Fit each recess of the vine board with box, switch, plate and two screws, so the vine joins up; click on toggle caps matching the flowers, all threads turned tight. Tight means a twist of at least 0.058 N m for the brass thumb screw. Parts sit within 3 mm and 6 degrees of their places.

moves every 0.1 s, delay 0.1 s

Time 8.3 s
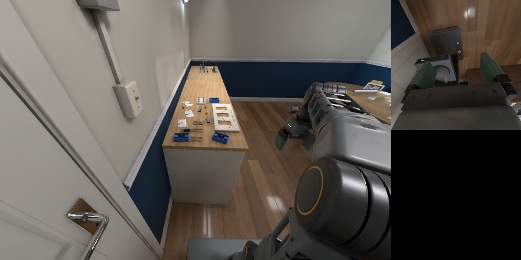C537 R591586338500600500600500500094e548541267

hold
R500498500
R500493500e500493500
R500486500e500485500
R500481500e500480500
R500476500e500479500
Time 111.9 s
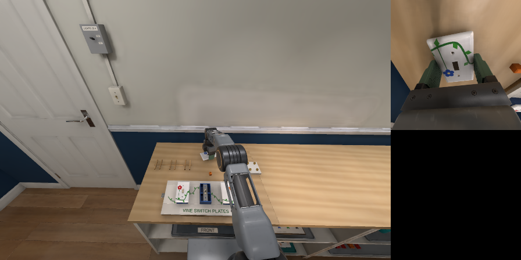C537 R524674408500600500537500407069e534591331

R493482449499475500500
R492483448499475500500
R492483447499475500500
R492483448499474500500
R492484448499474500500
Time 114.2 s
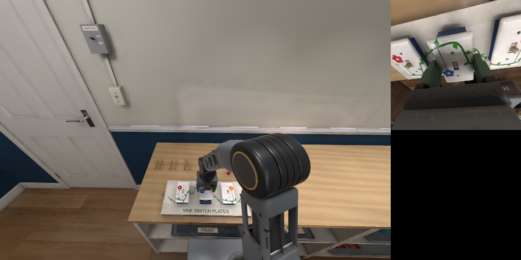C537 R514661339500600500600500498069e533547288

R499508500
R499509500
R500508500
R501510500
R500511500
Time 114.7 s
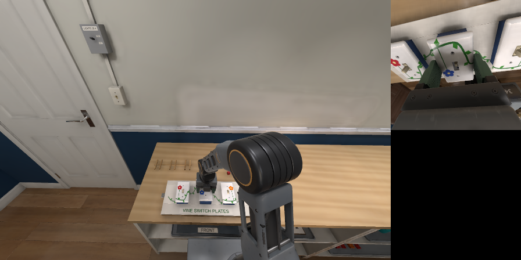C537 R514665339500600500600500498069e531549291

R500510500
R500508500
hold
R500501500
hold
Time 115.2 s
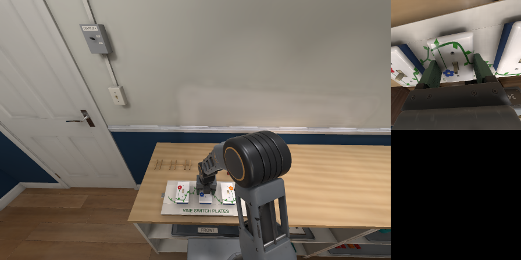C537 R514670339500600500600500498069e530550294

hold
R500501500500500500515
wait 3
R500500500
hold
R500494500
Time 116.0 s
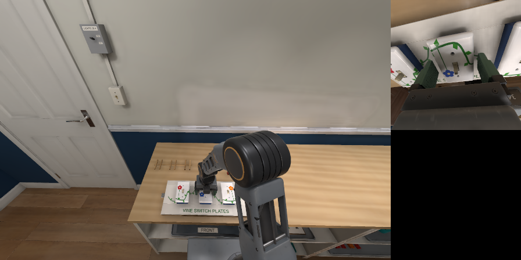C537 R514670339500600500600500498084e530551295

R500484500
R503475501500498500500
R509470505500493500500
R520476512500485500500
R533490520500475500500
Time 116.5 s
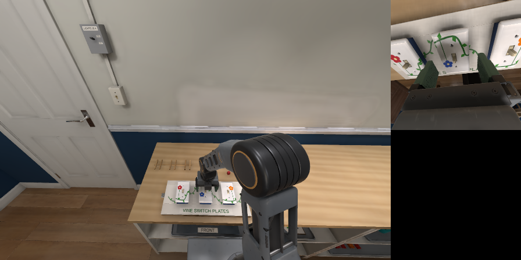C537 R516660340500600500600500503084e533547288

R542501526500467500500
R545506528500464500500
R546508527500464500500
R546509528501464499500
R547509528501463499500
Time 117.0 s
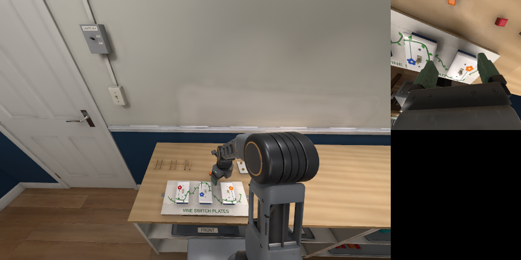C537 R537659353499600499581501559084e541549295

R546509528500464500500
R546509528500464500500
R546509528501464499500
R547508528501463499500
R547508528501463500500
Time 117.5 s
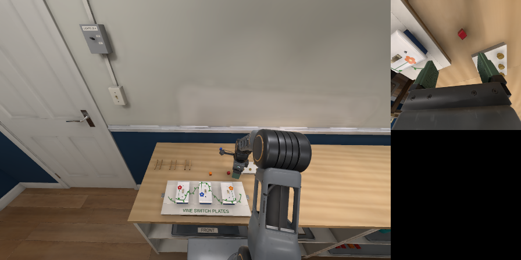C537 R563663369500600500525500597084e552558307

R546509528501464500500
R546509528501464499500
R545509527501464499500
R543508525500466499500
R535507521500473499500
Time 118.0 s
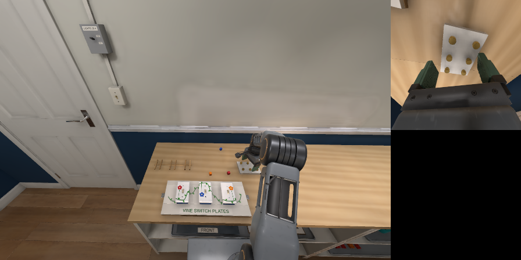C537 R588667384500600500457500590084e565572317

R524505515501481500500
R513503509501489500500
R505501504
R501501501500499499500
hold
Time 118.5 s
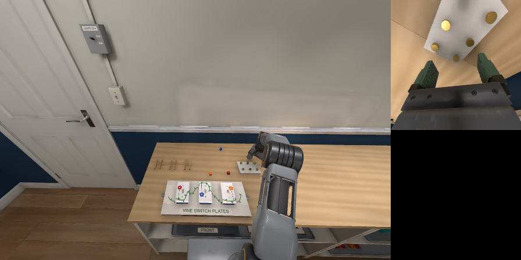C537 R600669391500600500431500572084e570582322

hold
hold
hold
hold
R500507501500500501460
R499514502500500501460
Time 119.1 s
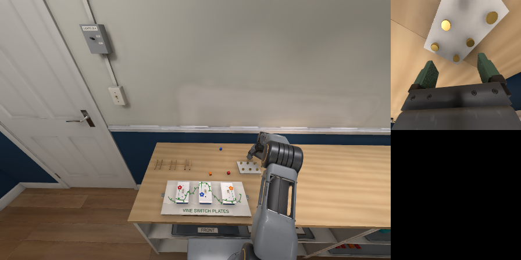C537 R600670391500600500431500572084e570582322

R499515501500500501460
R500511500
R501505500500500500460
R500501500500500500460
R499500500500500500460
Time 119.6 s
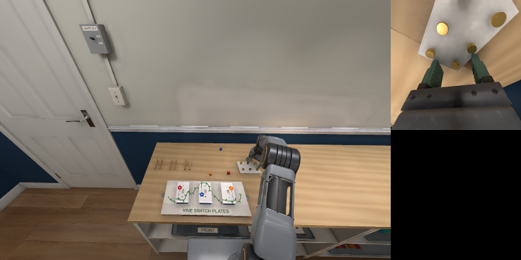C537 R600676392499600500431499572057e571586323

R500500500500500500467
hold
hold
hold
hold
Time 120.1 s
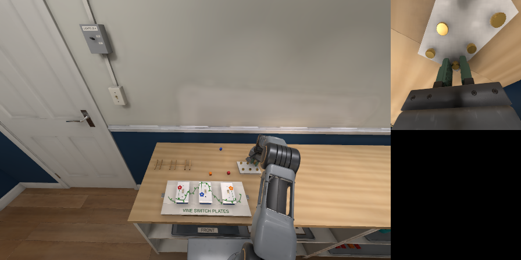C537 R599676392499600500431499572019e571586323

R500500500500500500481
hold
hold
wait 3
R500491500
R498482499500499500500
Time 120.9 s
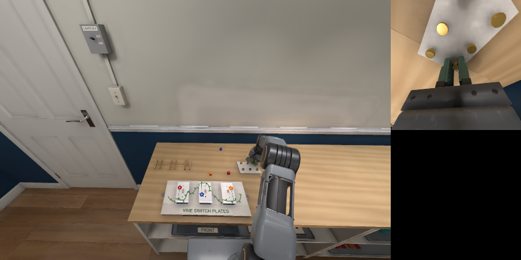C537 R599676392499600500431499572014e571586323

R490476495500497500500
R480475490500494500500
R468481483500491500500
R459489478500488500500
R456494477500487500500
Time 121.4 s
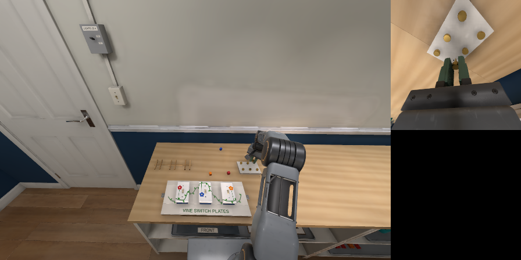C537 R591665387499600501424499566014e566574318

R455495477500487500500
R455496477500486500500
R455496477499486500500
R455496477499487501500
R455496477500487501500
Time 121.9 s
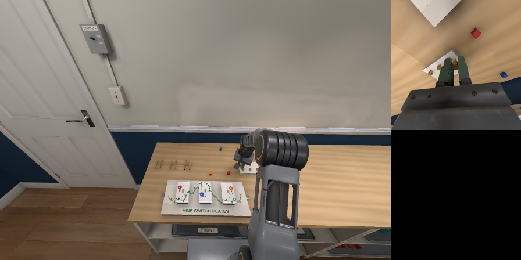C537 R566662374500600501410500544014e553560309

R455496477500487500500
R455496477500487500500
R454496477500486500500
R455496477499486501500
R455496477499487501500
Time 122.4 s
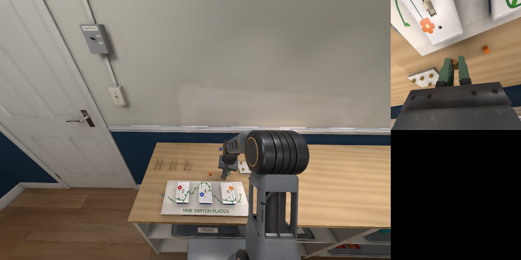C537 R541660361500600501402500519014e542552300

R455496477500487500500
R458496478500488500500
R463497481500489501500
R474503487500492501500
R485507493499496500500
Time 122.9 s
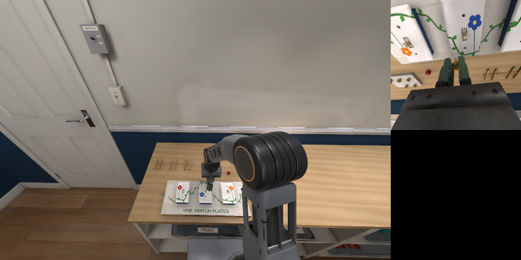C537 R518658348500600501400500495014e534548291

R494506498
hold
hold
hold
hold
hold
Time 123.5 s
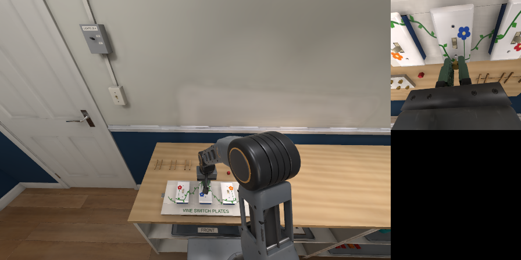C537 R514660346500600500400500492014e532549292

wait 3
R500504501501499500500
R500509502
R500508500
R500504499
R500503499
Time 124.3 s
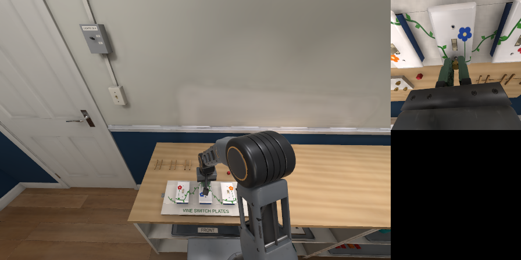C537 R514663347500600501400500491014e532550294

R500503500
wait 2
R500500500
hold
R500501500
R500504500
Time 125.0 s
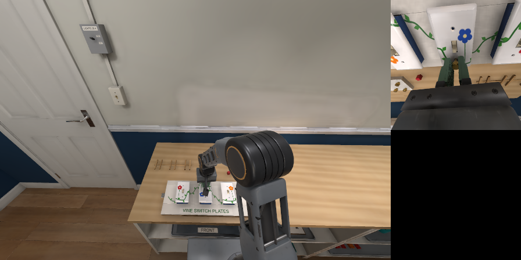C537 R514664347500600501400500491014e531550295

R500507500
R500505500
hold
hold
R500502501499524500500
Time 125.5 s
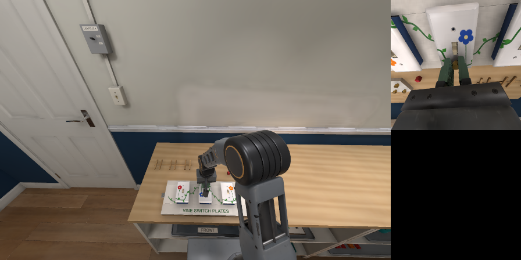C537 R514666347500600501400500491014e531551296

R500502501499548501500
R500502501500556501500
R500502501500558500500
R500502501500557500500
R499502501500557500500
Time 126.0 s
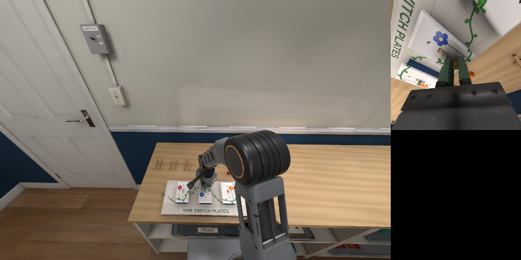C537 R514666347500600500431500572014e531551296

R499502501500557500500
R499502501500557501500
R499502501500558501500
R500502501500557501500
R500502501500558500500
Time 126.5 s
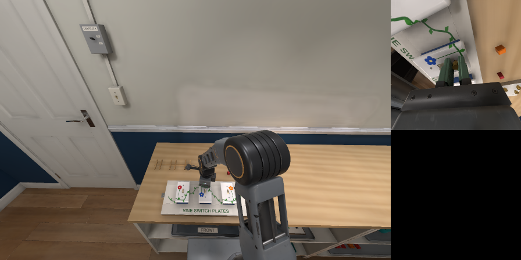C537 R514666347500600500531500595014e531551296

R500502501500557500500
R500502501500557501500
R500502501500557501500
R500502502500558500500
R500502502500558500500
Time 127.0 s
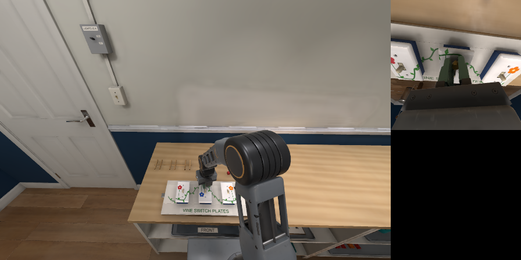C537 R514666346500600500599500517014e531551296

R500502502500557500500
R500502501500557500500
R500502501500558500500
R500502501501558501500
R500502501501558501500
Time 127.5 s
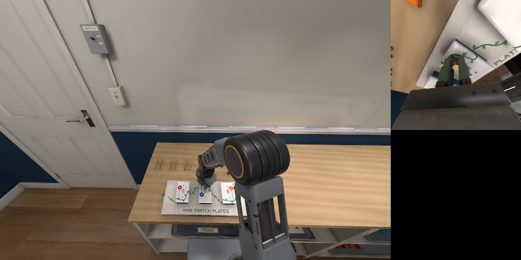C537 R514666346500600500561500421014e531551296

R500502501500557500500
R500502501500557500500
R500502501500553501500
R500502501500533501500
R500502501500512500500
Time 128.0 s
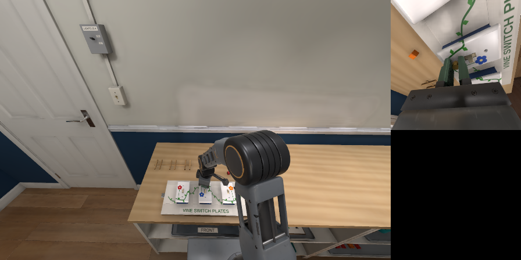C537 R514666347499600500466500406014e531551296

hold
hold
R501502501500500500510
R501502501500500500506
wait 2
R500499500
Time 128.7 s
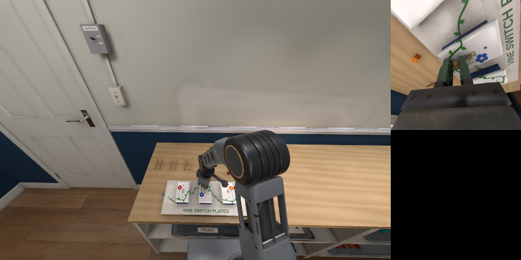C537 R514666347500600500462500408021e531551296

R500492500500497500500
R500487500500491500500
R500490500500474500500
R500496500500456500500
R500500500500448500500
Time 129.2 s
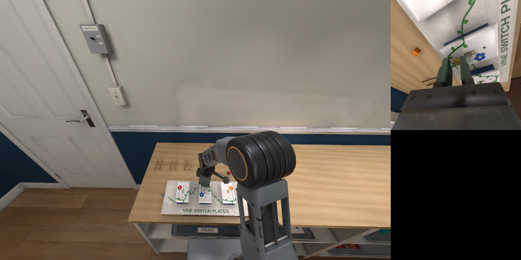C537 R514663347500600500481500402020e532550294

R500500500500445500500
R500500500501444500500
R500500500501443500500
R500500500500443500500
R500500500500443500500
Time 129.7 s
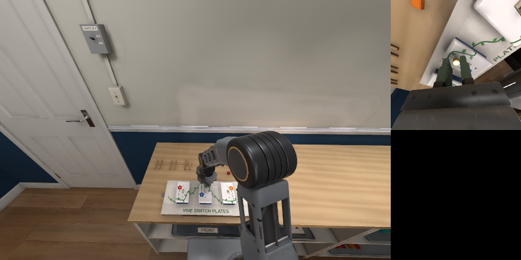C537 R514663347500600501575501434020e532550294

R500500500500444500500
R500500500500444499500
R500500500501444499500
R500500500500443500500
R500500500500443500500
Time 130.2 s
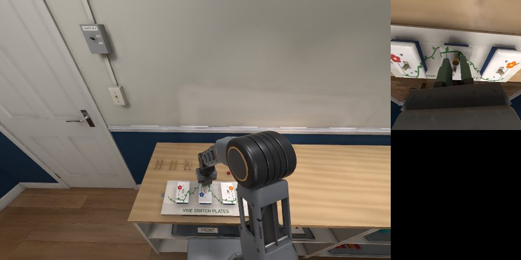C537 R514663346500600501594500535020e532550293

R500500501500444500500
R500500500500443500500
R500500500500443500500
R500500500501443500500
R500500500501443500500
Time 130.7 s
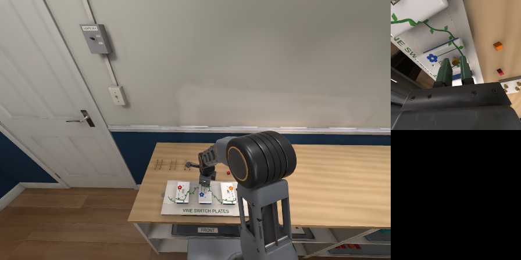C537 R514663347500600500513500599020e532550294

R500500500500444500500
R500500500500444499500
R500500500501443500500
R500500500500444500500
R501500500500447500500
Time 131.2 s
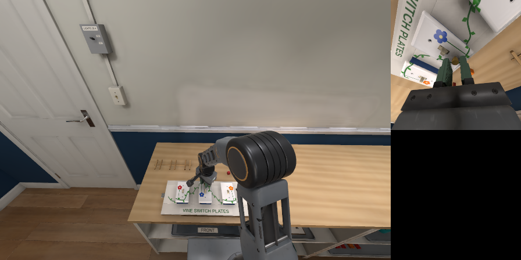C537 R514663347499600501418499558020e532550294

R500501500500452500500
R500506500500469500500
R500512500500487500500
R500509500500496500500
hold
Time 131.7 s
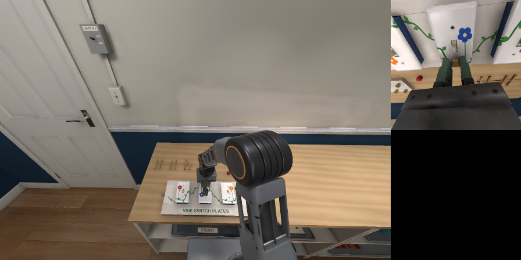C537 R514665347500600500400500491020e531551296

R500500500
hold
R500500500500500500480
hold
hold
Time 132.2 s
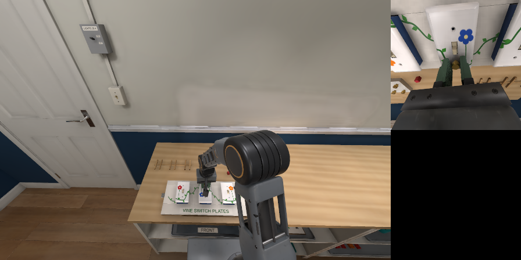C537 R514666347500600500400500490020e531551296

hold
hold
hold
R500500500500504500500
R500501500500524500500
R500501500500546500500
